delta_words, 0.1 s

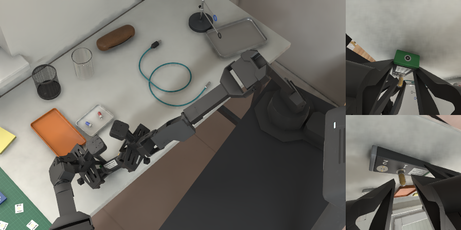R -143 1416 773, -61 77 17, -29 -1 -96, 30. L -181 1440 743, 59 72 37, -55 1 84, 34. Camera 1461, 1 84 55, 100 -2 0

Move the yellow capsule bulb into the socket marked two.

R left 1 down 1 away 1 tipaway 0 close 8 L right 0 tipaway 0 close 10
